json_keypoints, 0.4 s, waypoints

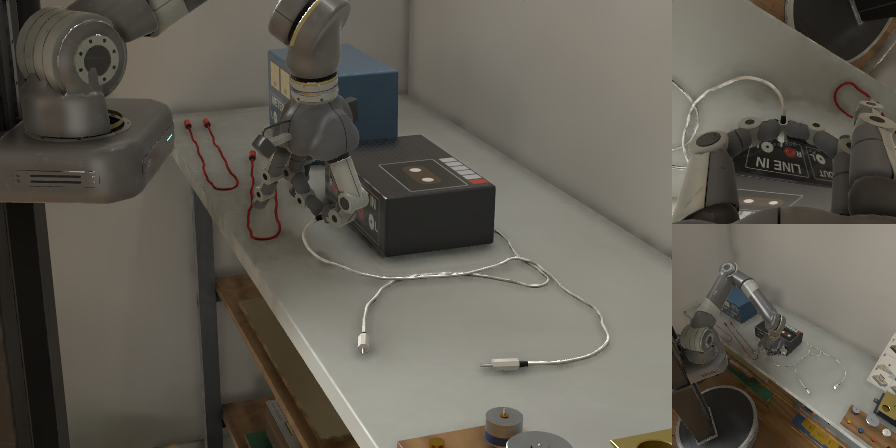R 415 -91 54, 4 16 -99, -71 70 9, 4, tips 0 -16 157, 30 104 173, 0 12 160, -30 96 176. Base. Camera 548 -1497 571, -8 93 -35, 100 8 -1
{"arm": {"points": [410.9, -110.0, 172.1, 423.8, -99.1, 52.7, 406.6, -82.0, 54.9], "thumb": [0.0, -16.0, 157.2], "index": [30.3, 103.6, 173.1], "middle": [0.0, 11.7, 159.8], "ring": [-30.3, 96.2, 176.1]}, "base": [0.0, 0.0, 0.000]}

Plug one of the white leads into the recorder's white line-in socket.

{"arm": {"points": [403.3, -106.0, 153.8, 417.8, -95.4, 34.7, 408.1, -78.0, 36.8], "thumb": [0.0, -7.5, 152.6], "index": [30.3, 109.1, 169.7], "middle": [0.0, -3.0, 150.7], "ring": [-30.3, 96.3, 176.0]}}
